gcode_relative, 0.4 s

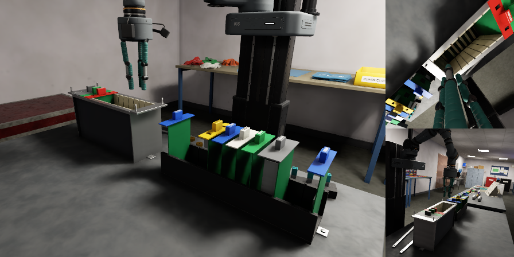R 549 -152 250, -1 -1 -100, 1 -100 1, 32. Base. Camera 1069 476 408, -74 -57 -36, -62 79 2

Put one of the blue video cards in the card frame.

G91 G1 X-1.0 Y93.1 Z0.8
